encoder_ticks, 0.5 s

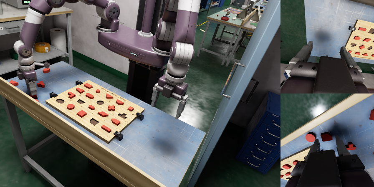R joints 15 58 24 70 0 28 2, 496 -301 50, -1 0 -100, -29 -96 0, 54. L joints 32 25 14 110 0 30 -32, 372 380 235, 1 0 -100, 0 -100 0, 94. Torso joints 798. Base. Camera 953 564 682, -74 -39 -55, -54 83 15
2213,2713,2325,2846,2048,2364,2076,54,2410,2335,2209,3301,2052,2389,1683,94,798,0,0,2048

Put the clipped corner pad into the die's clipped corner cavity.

2210,2731,2326,2836,2048,2356,2079,54,2410,2336,2209,3301,2052,2389,1683,94,798,0,0,2048
